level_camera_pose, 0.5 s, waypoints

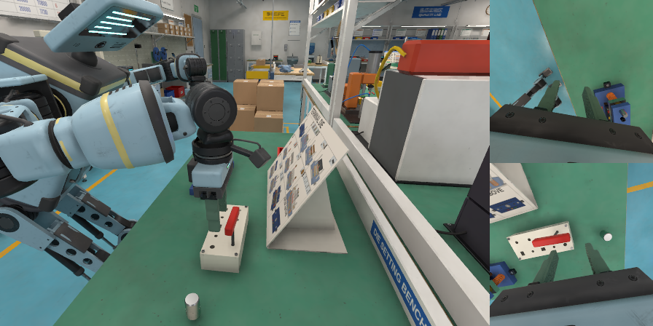R -51 295 404, 2 100 1, -12 1 -99, 52. L -195 283 1084, 0 100 -1, 80 -1 -60, 45. Base. Camera 449, 0 42 91, 100 0 0
R487574351502600501488501401052 L451571521500600499580499440045 B500500500

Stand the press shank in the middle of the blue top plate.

R478583330501600500489500401052 L451571521500600500580500441044 B500501500
